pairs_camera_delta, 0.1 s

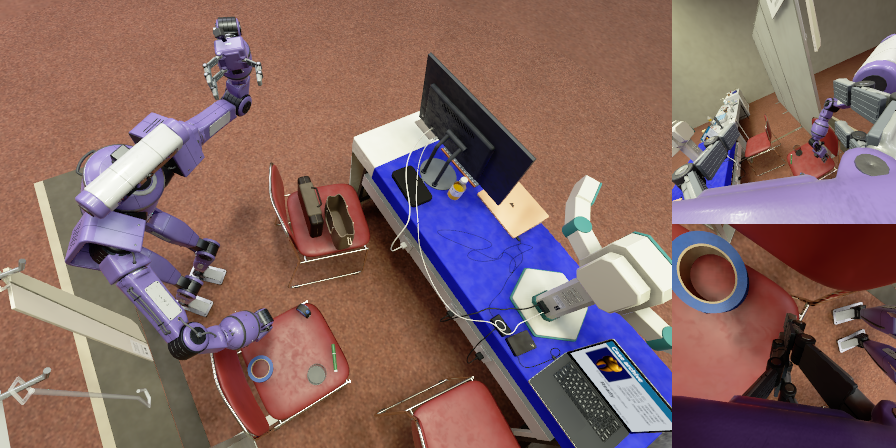R -368 494 1613, -33 49 81, -69 -71 15, 0. L -300 -412 1092, 21 91 -36, -98 20 -6, 128. Camera 2215, 9 -45 -89

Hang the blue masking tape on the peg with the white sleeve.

R: position x=-5 y=+24 z=-6 rotation rx=-3.1 ry=-0.8 rz=+1.8 | L: position x=+0 y=+0 z=+0
